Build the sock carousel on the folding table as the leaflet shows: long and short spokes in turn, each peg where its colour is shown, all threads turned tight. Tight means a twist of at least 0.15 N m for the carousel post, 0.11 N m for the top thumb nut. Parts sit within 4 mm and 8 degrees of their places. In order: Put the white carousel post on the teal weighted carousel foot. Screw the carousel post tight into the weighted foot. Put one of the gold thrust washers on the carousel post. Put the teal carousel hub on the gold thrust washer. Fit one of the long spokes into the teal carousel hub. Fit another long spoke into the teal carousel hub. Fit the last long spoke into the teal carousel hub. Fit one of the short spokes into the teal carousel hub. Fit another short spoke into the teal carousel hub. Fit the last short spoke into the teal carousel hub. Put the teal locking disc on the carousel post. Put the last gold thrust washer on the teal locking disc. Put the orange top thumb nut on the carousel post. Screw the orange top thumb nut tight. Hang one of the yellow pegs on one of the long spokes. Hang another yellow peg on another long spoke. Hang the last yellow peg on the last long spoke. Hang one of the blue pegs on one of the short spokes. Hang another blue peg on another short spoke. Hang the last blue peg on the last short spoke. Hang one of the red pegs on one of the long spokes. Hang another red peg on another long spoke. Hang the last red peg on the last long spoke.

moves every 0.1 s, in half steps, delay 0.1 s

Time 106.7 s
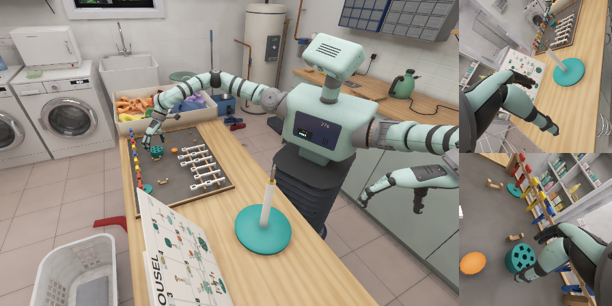C537 R420646456500600500442500419072t513497605i518582606m503582605e487590523 L584585322500600499597500478081t513510603i518411604m503410605e664567351

R499532502i500496500m500495500
R500524500t499504500i500497500m500495500
R502512501t499504500i500496500m500495500
R504504502t500504500m500495500
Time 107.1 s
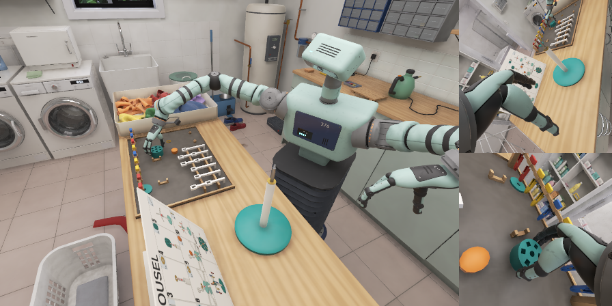C537 R419653456500600500442500419061t513503605i518577606m503576605e486593522 L584585322500600499597499478081t513510603i518411604m503410605e664567351

Rt500504500i500496500m500495500
Rt500504500m500498500
Rt500499500i500496500m500501500
Rt500504500i500499500m500498500
Rt500510500i500496500m500496500
Rt501516499i500493500m500495499
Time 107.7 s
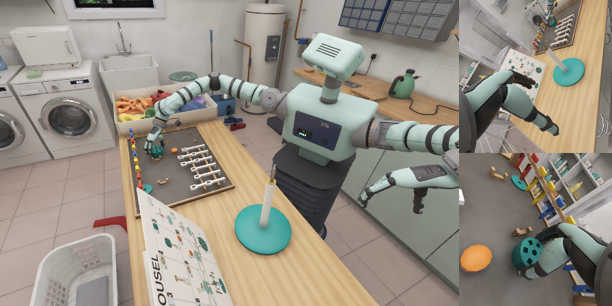C537 R420654457500600500442500419054t513506605i518572606m503572605e486593522 L584585322500600499597500478081t513510603i518411604m503410605e664567351

Rt501514499
Rt501514499i500491500m500494499
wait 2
R502476501
R502452501
R504424502
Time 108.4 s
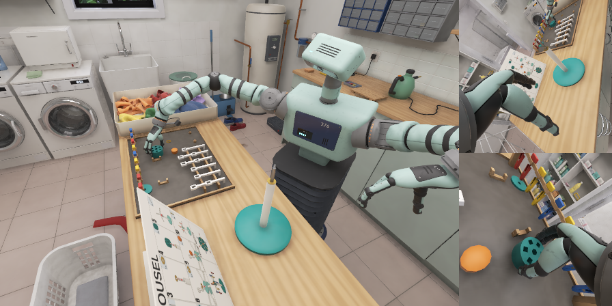C537 R419651456500600500442500419052t513507605i518572606m503572605e487591523 L584585322500600499597499478081t513510603i518411604m503410605e664567351

R507400499
R521390486
R539392468500498500500
R559412449500496500500
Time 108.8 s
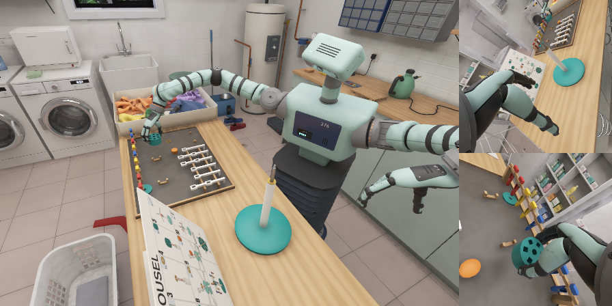C537 R422630454500600500442500419052t513507605i518572606m503572605e489585524 L584585322500600499597499478081t513510603i518411604m503410605e664567351

R576432433500496500500
R584444426501494498500
R587448425499494497500e490494479
R588450423498494499500
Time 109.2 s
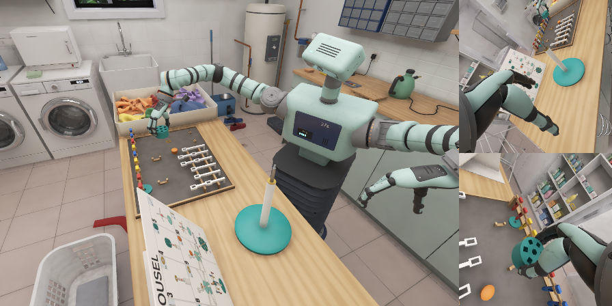C537 R439616440500600501445500417052t513507605i518572606m503572605e488582522 L584585322500600499597499478081t513510603i518411604m503410605e664567351

R588450423500494500500
R590452424500492500500
R588452423498492499500
R587450425499494497500
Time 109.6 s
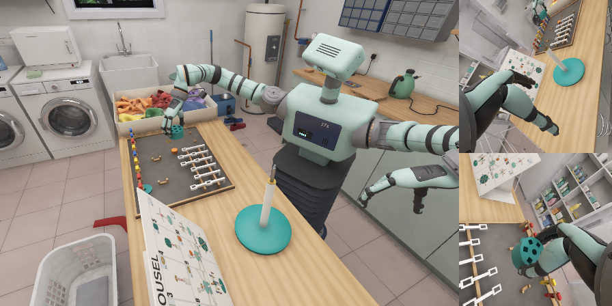C537 R456607425499600500448500415052t513507605i518572606m503572605e485582515 L584585322500600499597499478081t513510603i518411604m503410605e664567351

R587450425499494497500
R587450425500494500500
R589450426500494500500
R590450424498494499500
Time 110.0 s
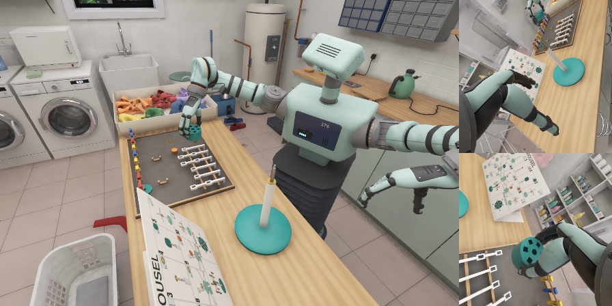C537 R475597409500600501452500412052t513507605i518572606m503572605e481580498 L584585322500600499597499478081t513510603i518411604m503410605e664567351

R587450425498494499500
R586452427498494499500
R589452426499494502500
R590456424499492502500
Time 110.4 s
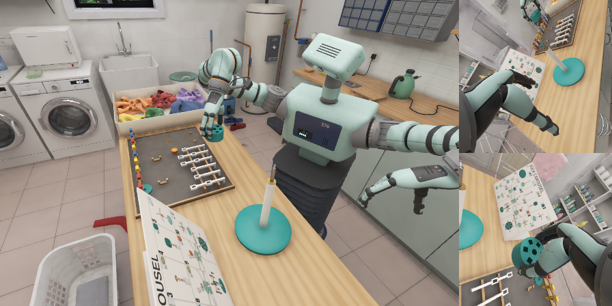C537 R495586392500600501456501410052t513507605i518572606m503572605e483573477 L584585322500600499597500478081t513510603i518411604m503410605e664567351

R590464424498492499500
R590474422498492499500
R592484423498490499500
R590494424497490501500t499514499i499491499m501494499
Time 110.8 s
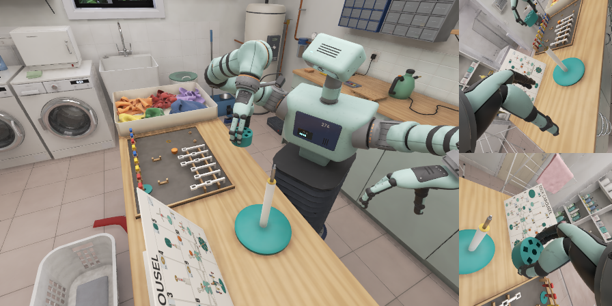C537 R517578372500600501462501408052t513507605i518572606m503572605e496563452 L585585321500600499597500478081t513510603i518411604m503410605e664567351

R582504429497490501500
R558522451496492498500
R532534476496496498500
R510522494
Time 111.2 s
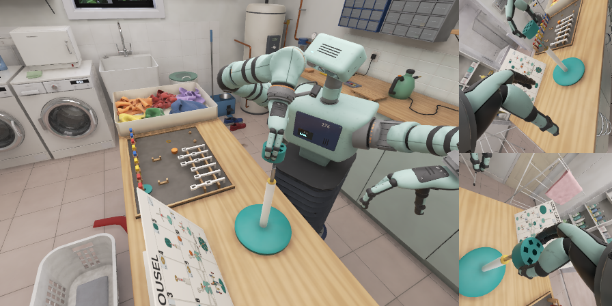C537 R534582359500600501467501405052t512507605i517572605m504572605e504564441 L585585321500600499597500478081t513510603i518411604m503410605e664567351

hold
R497498505
R500498504
hold
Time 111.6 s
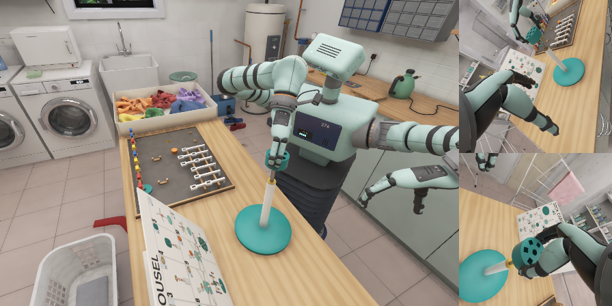C537 R534584359500600500468500405052t512507605i517572605m504572605e504565440 L584585322500600499597500478081t513510603i518411604m503410605e664567351

R500496504t502514499i500492500
R496496507
R496502507
R497508505
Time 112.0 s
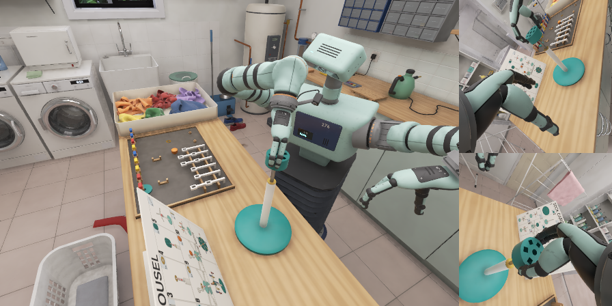C537 R534584359500600500468500405052t513507605i518572605m504571605e503565441 L585585321500600499597500478081t513510603i518411604m503410605e664567351

R500510504
R500512504
R500514504
R500518504
